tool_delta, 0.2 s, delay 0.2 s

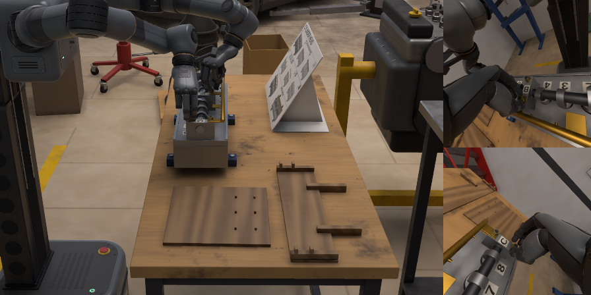R -85 678 1558, 0 100 -7, 4 -7 -100, 12, tips 18 33 123, 25 61 124, 6 62 124, -14 43 56. L -27 673 1766, -4 100 -5, 74 6 67, 13, tips 17 -32 123, 25 -62 125, 6 -61 125, -14 -42 56. Base. Camera 865, 0 45 89, 100 0 0

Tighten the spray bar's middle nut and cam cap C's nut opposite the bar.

R499500501500506414507t499496501i500504500m500503501r500498509 L503499500500495425507t500504501i500496500m500497500r500502509 B500500500
